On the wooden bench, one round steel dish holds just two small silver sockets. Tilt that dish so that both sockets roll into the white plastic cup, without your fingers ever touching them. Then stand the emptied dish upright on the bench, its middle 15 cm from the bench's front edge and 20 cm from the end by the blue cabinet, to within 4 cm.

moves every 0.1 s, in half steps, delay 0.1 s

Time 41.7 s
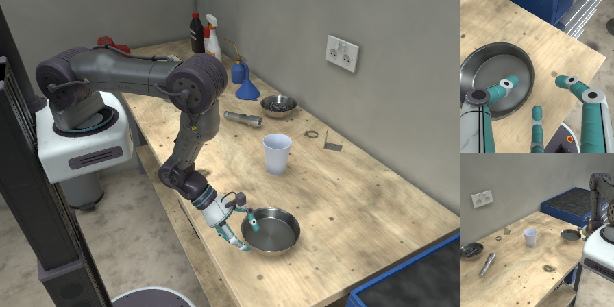C536 R501660385564572474432539438055t500466623i530517623m470517623e481565393

R483442485500506500500
R489464489500504500500
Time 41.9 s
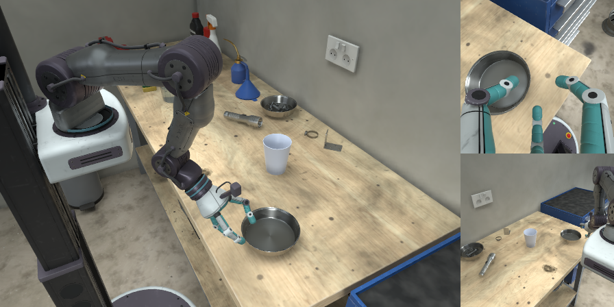C536 R498652384564572472430539440055t500466623i530517623m470517623e479557392

R496484495
R499496498
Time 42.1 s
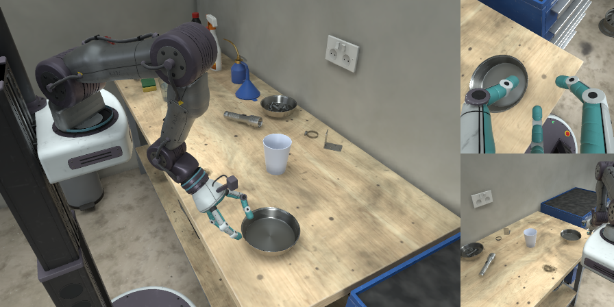C536 R497648383563572471429539441055t500466623i530517623m470517623e478552391

hold
hold
